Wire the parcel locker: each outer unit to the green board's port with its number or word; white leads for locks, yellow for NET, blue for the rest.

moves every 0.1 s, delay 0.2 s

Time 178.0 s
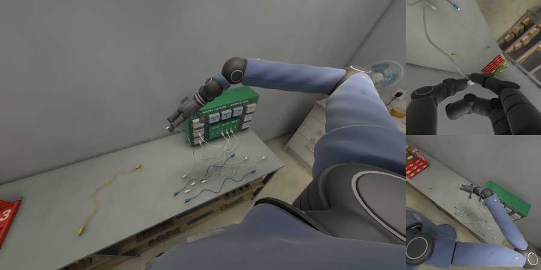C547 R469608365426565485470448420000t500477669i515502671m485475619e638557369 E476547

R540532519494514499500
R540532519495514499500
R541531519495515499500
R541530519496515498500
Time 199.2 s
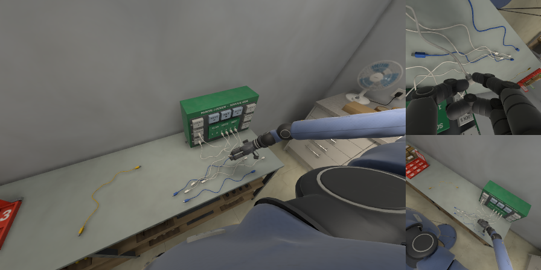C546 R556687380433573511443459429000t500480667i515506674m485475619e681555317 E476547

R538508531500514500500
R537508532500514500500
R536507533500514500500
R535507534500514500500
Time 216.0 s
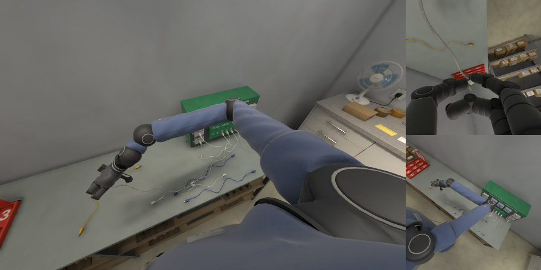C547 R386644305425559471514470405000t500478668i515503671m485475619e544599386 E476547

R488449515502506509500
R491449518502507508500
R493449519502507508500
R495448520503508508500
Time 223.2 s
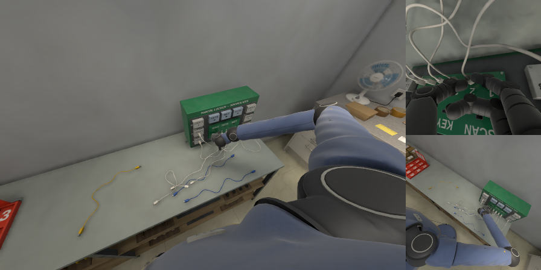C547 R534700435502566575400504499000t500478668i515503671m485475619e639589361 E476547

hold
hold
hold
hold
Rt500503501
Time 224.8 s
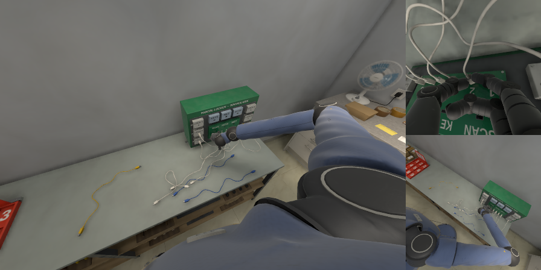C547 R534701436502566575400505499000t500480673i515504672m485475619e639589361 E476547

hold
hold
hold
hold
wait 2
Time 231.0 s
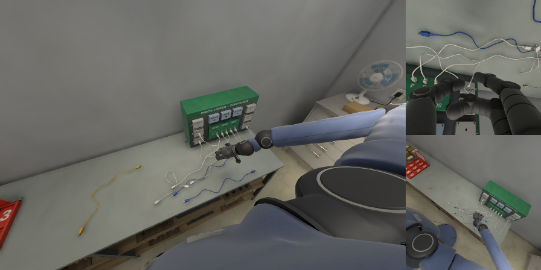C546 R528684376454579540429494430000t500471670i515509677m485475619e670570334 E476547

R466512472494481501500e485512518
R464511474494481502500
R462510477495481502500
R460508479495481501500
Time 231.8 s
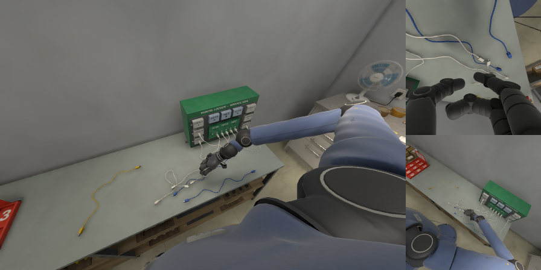C547 R497694355440580497476479405000t500471670i515509677m485475619e649583354 E476547

R457508485495482501500e454515531
R456509486495482501500e450516530
R457512486495481501500e447517528
R458516486495482501500e446518525
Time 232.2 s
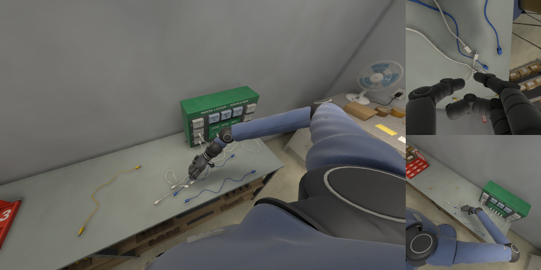C547 R479698349442578476502472404000t500471670i515509677m485475619e629590368 E476547

R462520487496484501500e446518521
R469522489497487500500
R476522492498491500500
R485519494499495500500
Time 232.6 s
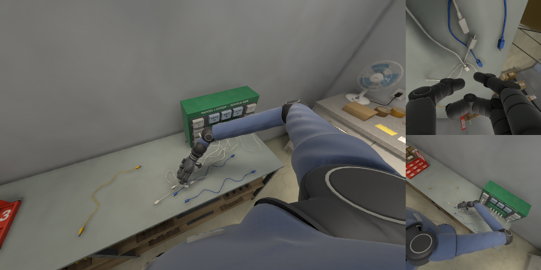C547 R464707343449575457525466410000t500471670i515509677m485475619e607598377 E476547

R493514496500498500500
R497506498
R499501499500500500500
hold
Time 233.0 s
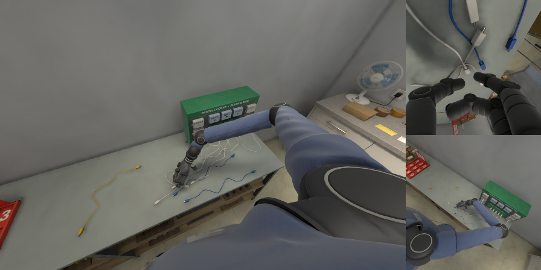C547 R460713342452574454530464411000t500471670i515509677m485475619e600601378 E476547

hold
hold
hold
R499499498
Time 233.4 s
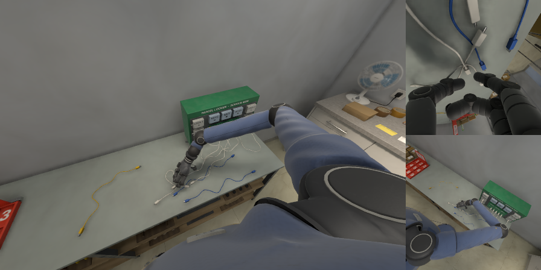C547 R460713342452574454530464411000t500471670i515509677m485475619e600602378 E476547

R497502497500502500500
R494507495500504500500
R492512494500505500500
R492514493501505500500
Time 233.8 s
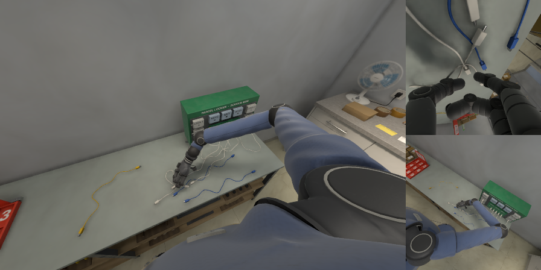C547 R459714341451574454528464411000t500471670i515509677m485475619e600602378 E476547

R495514495501504500500
R498513497
R499509499
R500505500
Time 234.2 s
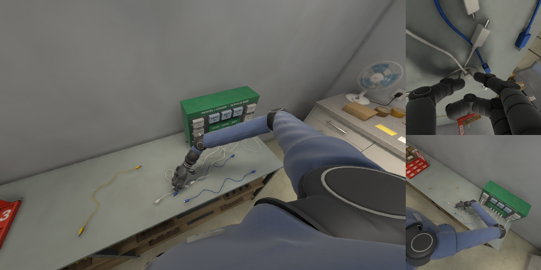C547 R457721340448574458523464409000t500471670i515509677m485475619e599608376 E476547

R500502499
hold
hold
Rt500507499i500486492
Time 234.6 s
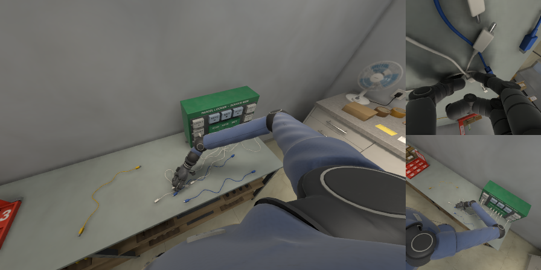C547 R456722340448574458523465409000t500472670i515510678m485475619e598609375 E476547

hold
hold
Rt500506498i500486491
Rt500508495i500481489
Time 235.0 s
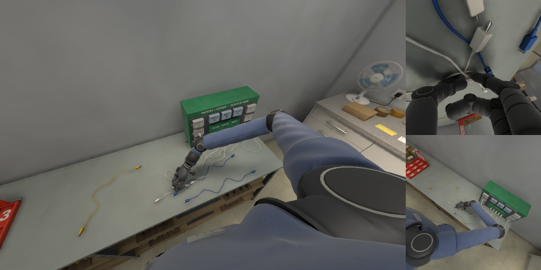C547 R456722340448574458523464409000t500477670i515505674m485475619e598609375 E476547

Rt500508495
Rt500508495
Rt500509495
Rt500511494
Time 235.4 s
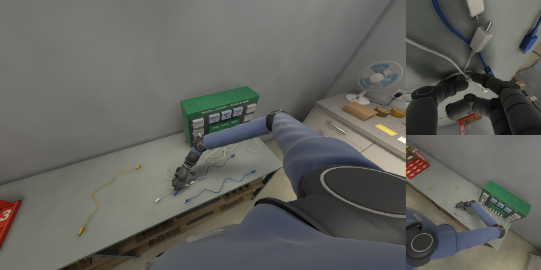C547 R456722340448574458523464409000t500479667i515504673m485475619e598609375 E476547

hold
hold
Rt500492503i500507504
Rt500486504i500514507
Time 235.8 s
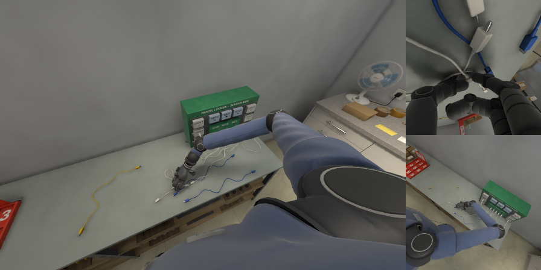C547 R456722340448574458523464409000t500479667i515505673m485475619e598609375 E476547

Rt500483502i500518507
Rt500490501
Rt500501500i500504502
Rt500511498i500495499
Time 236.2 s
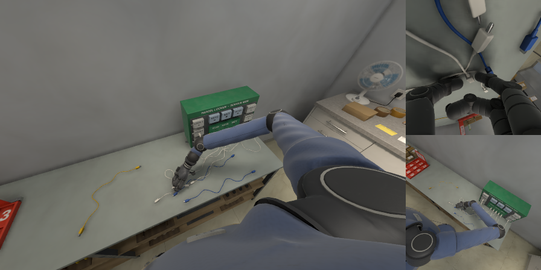C547 R457722340448574458523465409006t500466669i515515679m485475619e598609375 E476547

Rt500518495i500493498
Rt500510498
Rt500499501i500497499
Rt500493503
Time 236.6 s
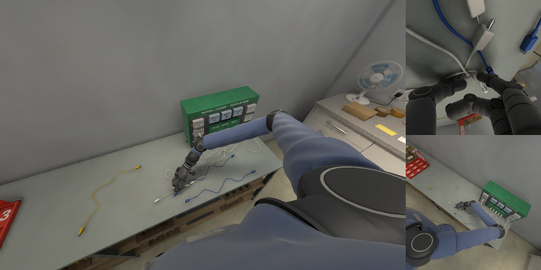C547 R457723340448574458523465409000t500478666i515515679m485475619e598609375 E476547

Rt500494503
hold
Rt500498501
hold
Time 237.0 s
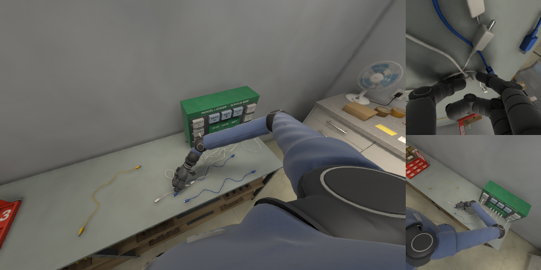C547 R457723340448574458523465409000t500473669i515514679m485475619e598609375 E476547

hold
R500500499
hold
hold
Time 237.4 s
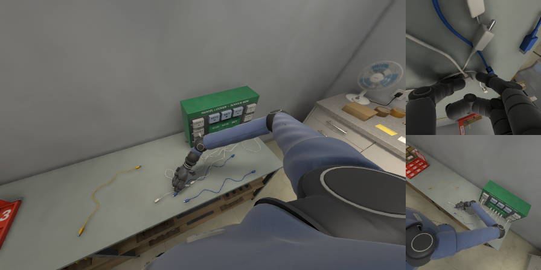C547 R457723340448574458523465409000t500472670i515514679m485475619e598609375 E476547

R500495499
R500489499e503492503
R502481501
R504478502
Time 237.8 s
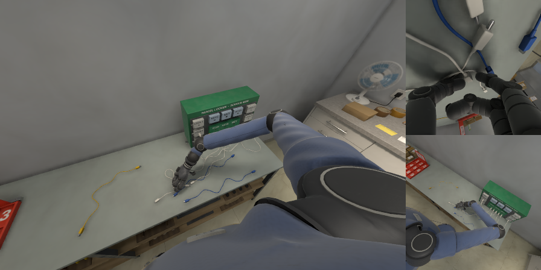C547 R457722340448574458523465409000t500472670i515513678m485475619e599609375 E476547

R506481503
R505488502
R503494502
R501497500
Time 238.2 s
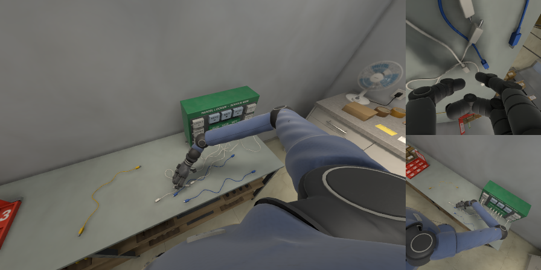C547 R459714341448575458522465409000t500472670i515513678m485475619e602604376 E476547

hold
hold
R500503499500498500500
R501508499500496500500
R501512500500496500500
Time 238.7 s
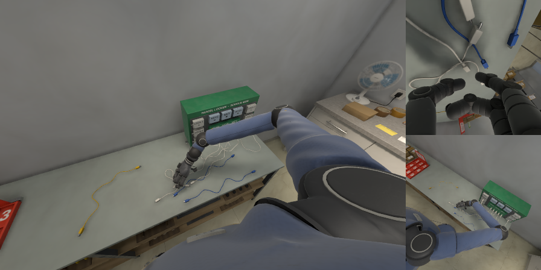C547 R459713342448574458523465409000t500472670i515513678m485475619e602603376 E476547

R501515501500496500500
R501514500
R500511499
R500507498
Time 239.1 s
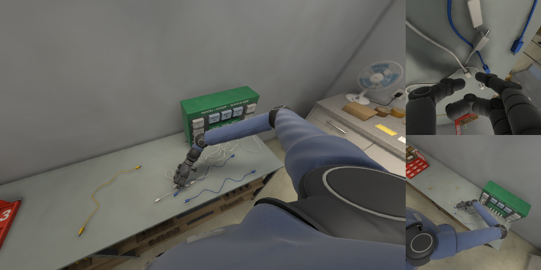C547 R460719342451574455528464411000t500472670i515513678m485475619e599605377 E476547

R500504498
hold
R499500499
hold
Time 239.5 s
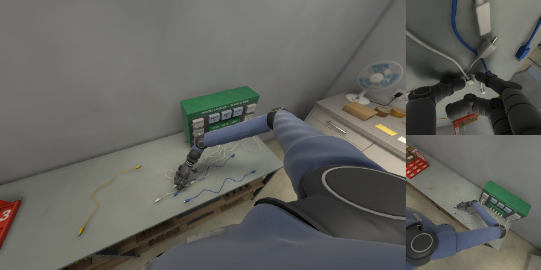C547 R460722342451574455528464411000t500472670i515513678m485475619e599607376 E476547

hold
Rt500507500i500491496
Ri500484492
Ri500485492
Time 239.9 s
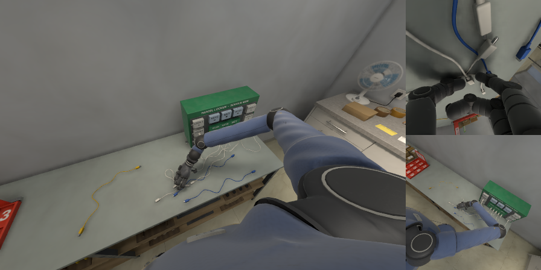C547 R460722342451574455528465411000t500473669i515513678m485475619e599607376 E476547

Rt500504499i500488492
Rt500507496i500484490
Ri500480488
Ri500480488
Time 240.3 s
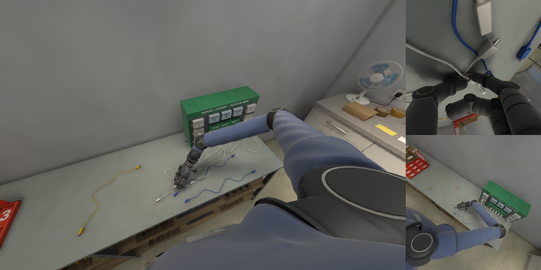C547 R460722342451574455528464411000t500476670i515504673m485475619e599607376 E476547

Rt500508495i500481488
Rt500510495
hold
hold
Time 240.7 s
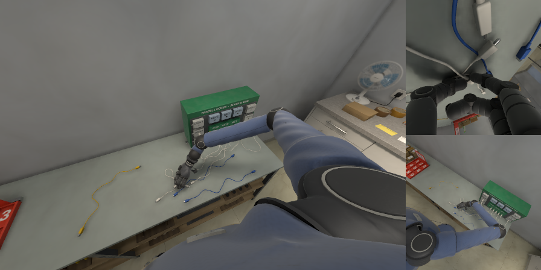C547 R460722342451574455528464411000t500476669i515502672m485475619e599607376 E476547

R500493499
R500487499
R500480499e504488504
R499476498
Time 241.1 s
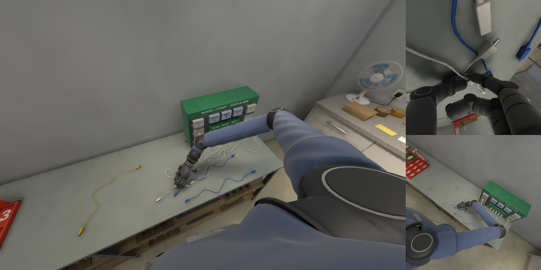C547 R460721342451574455528464411000t500476668i515502672m485475619e600606376 E476547

R499477499
R499484499
R499491499
hold
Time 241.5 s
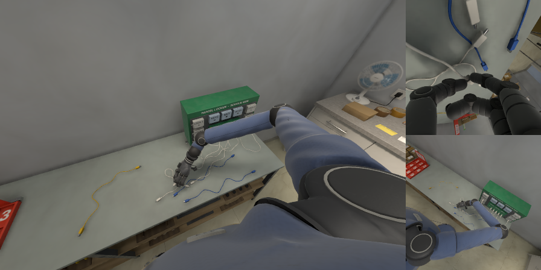C547 R460712342451574455528465411000t500476668i515502672m485475619e601601378 E476547

R500499499
hold
R500498499
R501493499
R504488500500501500500
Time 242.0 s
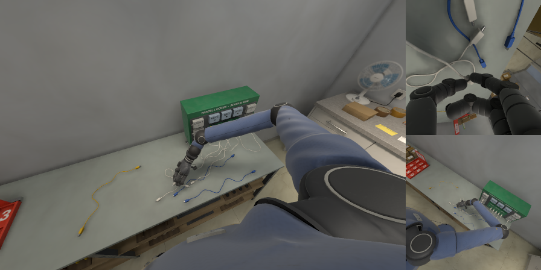C547 R460711342451574455528464411000t500476668i515502672m485475619e601601378 E476547

R510481502500503500500
R518476505500505500500
R529474509500508500500
R537476510499511501500e552481481
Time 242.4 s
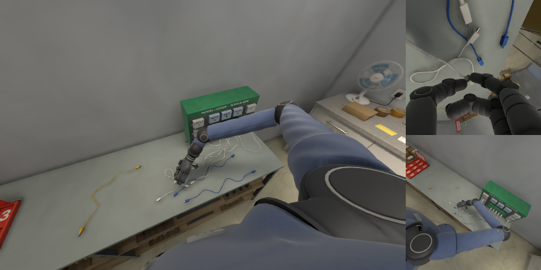C547 R464705343449574456526465410000t500476668i515502672m485475619e605598377 E476547

R543480512499514501500e559479475
R546485514500516501500e561480469
R548489515500516501500e559481465
R548491515499516501500e556481463
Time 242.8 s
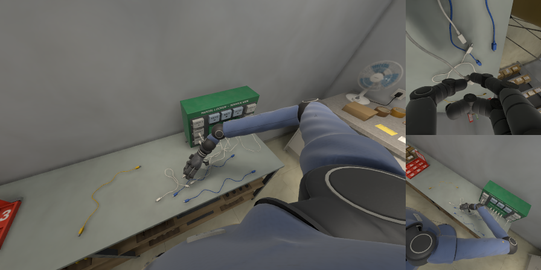C547 R482696350441574468507465407000t500476668i515502672m485475619e632588367 E476547

R548493515499516501500e552480462
R548494516500516501500e548479461
R548494516500517501500e545475461
R548495517500517501500e540477461
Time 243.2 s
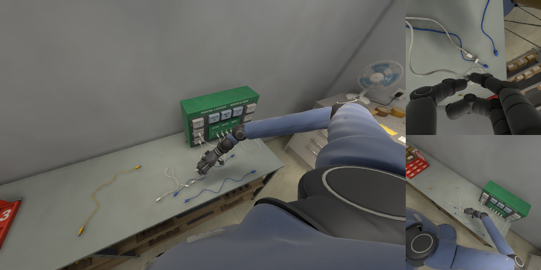C547 R502693357434573482485464408000t500476668i515502672m485475619e653580351 E476547

R547494518500516501500e536477462
R547495519500516501500e532476464
R546494521500517501500
R545495522500517501500
